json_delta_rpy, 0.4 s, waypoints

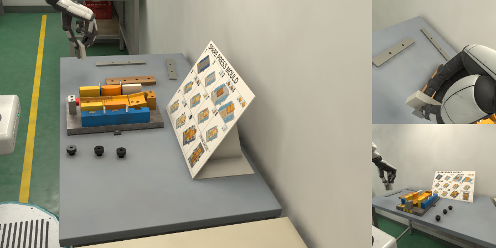R 421 273 173, 2 0 -100, 97 22 2, 9, tips 21 51 177, 33 81 177, 9 82 177, -14 59 80, -31 59 73. Base. Camera 409 -1280 750, 24 82 -52, 97 -25 6

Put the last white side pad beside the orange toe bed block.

{"arm": {"position": {"x": 28.3, "y": -54.1, "z": 1.3}, "rotation": {"roll": -0.6, "pitch": 0.1, "yaw": 11.9}, "grip": 0.00, "thumb": {"thumb_x": 3.5, "thumb_y": 25.7, "thumb_z": -9.5}, "index": {"index_x": -1.7, "index_y": -10.2, "index_z": -4.1}, "middle": {"middle_x": -1.4, "middle_y": -10.0, "middle_z": -4.8}, "ring": {"ring_x": -0.5, "ring_y": 1.2, "ring_z": -0.6}, "little": {"little_x": 0.7, "little_y": -0.2, "little_z": -0.1}}, "base": {"forward": 0.0, "left": 0.1, "turn_left": 0.0}}
